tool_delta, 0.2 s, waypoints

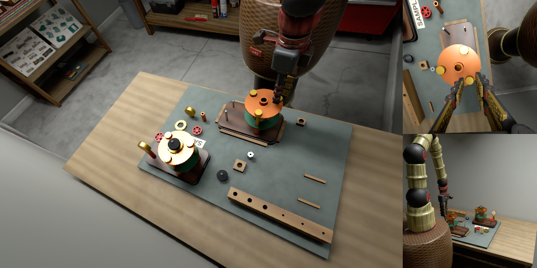R 149 480 393, 0 100 0, 55 0 83, 29. Base. Camera 668, -16 85 50, 98 19 0

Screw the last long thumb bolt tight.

R500500503500500402500 B500501500
